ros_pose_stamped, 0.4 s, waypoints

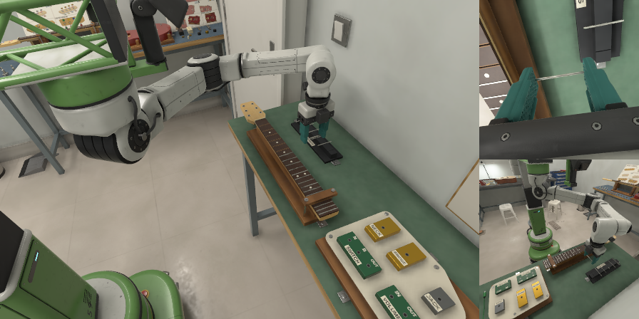R 848 106 110, 1 0 -100, 100 3 1, 55. Base. Camera 464 -490 662, 16 72 -68, 95 -30 -9
pose: {position: {x: 0.8480, y: 0.1059, z: 0.1097}, orientation: {x: 0.696, y: 0.718, z: 0.005, w: 0.003}}
gripper: {position: 0.0551}
base: {forward: 0.0000, left: 0.0000, turn_left: 0.000}

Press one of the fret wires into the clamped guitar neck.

pose: {position: {x: 0.7599, y: 0.1160, z: 0.1104}, orientation: {x: 0.695, y: 0.719, z: 0.002, w: 0.001}}
gripper: {position: 0.0441}
